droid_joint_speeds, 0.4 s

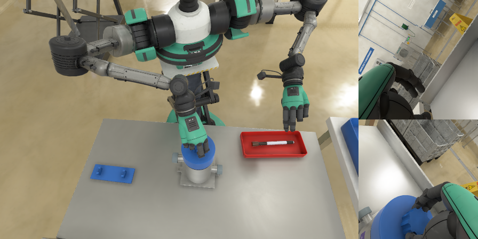R joints 130 47 -117 119 -107 63 -106, 503 -111 273, 1 1 -100, 100 6 1, 35, tips 15 22 124, 24 71 125, 6 73 125, -10 43 56, -22 41 51. L joints 89 86 -92 132 26 -29 43, 516 223 251, 58 0 -82, -68 56 -48, 32, tips 15 -23 125, 24 -70 125, 6 -70 125, -10 -40 66, -22 -39 59. Torso joints 246. Base. Camera 775 -201 870, -55 8 -83, 26 96 -8

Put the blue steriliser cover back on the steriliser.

[0.01, -0.66, -0.01, -0.37, 0.32, 0.94, 1.61, 0.79, 0.000, 0.000, 0.000, 0.000, 0.000, 0.000, 0.000, 0.000, 0.000, 0.000, 0.000, 0.000, 0.000, 0.000, 0.000, 0.01, 0.00, 0.00, 0.00, 0.02, -0.01, -0.01, 0.67, 0.000, 0.000, 0.000, 0.000, 0.000, 0.000, 0.000, 0.000, 0.000, 0.000, 0.000, 0.000, 0.000, 0.000, 0.000, -0.003, 0.000, 0.000, 0.000]
